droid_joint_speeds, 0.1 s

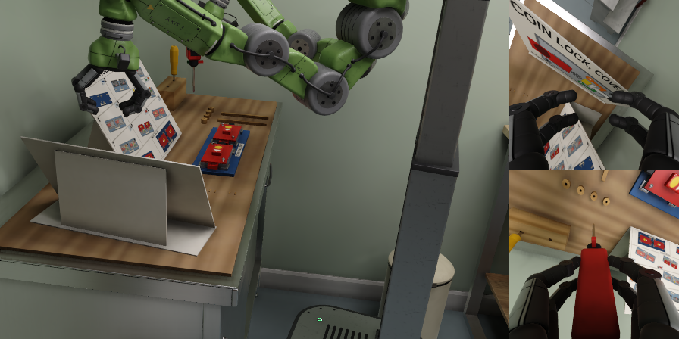R joints 3 22 63 50 142 142 8, 660 -154 252, 39 25 -88, -55 83 -1, 35, tips 18 -25 146, 18 26 146, -18 26 146, -18 -25 146. L joints 39 40 70 12 118 150 -61, 522 559 265, 11 9 -99, 75 65 14, 45, tips 18 31 131, 18 -30 131, -18 -30 131, -18 29 130. Torso joints 739. Base. Camera -54 1448 621, 26 -87 -41, -95 -32 6

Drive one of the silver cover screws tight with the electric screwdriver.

[-0.10, -0.79, 0.77, 0.14, -0.18, 0.59, -0.73, 0.84, 0.000, 0.000, 0.000, 0.000, 0.000, 0.000, 0.000, 0.000, 0.000, 0.000, 0.000, 0.000, 0.00, 0.00, 0.00, 0.00, 0.00, 0.00, 0.00, 0.65, 0.000, 0.000, 0.000, 0.000, 0.000, 0.000, 0.000, 0.000, 0.000, 0.000, 0.000, 0.000, 0.000, 0.000, 0.000, 0.00]
